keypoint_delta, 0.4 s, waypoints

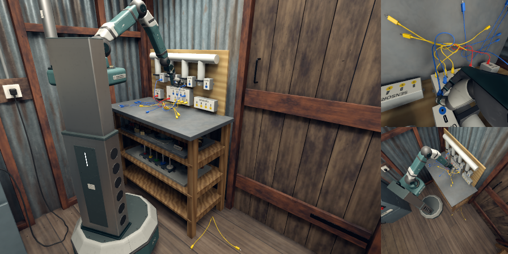R -53 262 1605, 87 42 25, -49 75 45, 0, tips 17 37 124, 16 59 125, 7 45 63. Base. Camera 1325, 0 35 93, 100 -1 0

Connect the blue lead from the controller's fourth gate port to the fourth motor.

R517498525499500503499500503t499511497i502487496m500500500
